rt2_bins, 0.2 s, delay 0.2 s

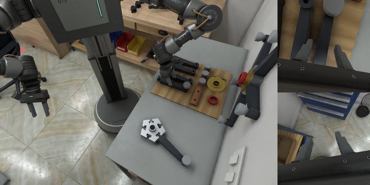R 412 -334 173, 55 -13 -82, -23 -97 0, 56. L 335 394 66, 25 28 -93, 74 -68 0, 54. Camera 896 90 884, -54 9 -83, 25 97 -7

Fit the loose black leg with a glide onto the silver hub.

0 128 128 128 128 128 128 126 128 128 122 128 128 128 129
